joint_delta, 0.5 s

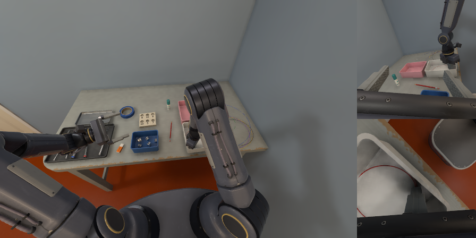R joints -32 59 -38 110 28 24 115, 428 -160 844, -1 -1 -100, -74 67 0, 0. L joints 30 33 -3 107 70 79 10, 468 203 1090, 37 -93 -7, -87 -32 -38, 110. Torso joints 583. Base. Camera 49 -10 1592, 63 -9 -77, -15 -99 0

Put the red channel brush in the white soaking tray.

R502497504505513492510500 B500500500
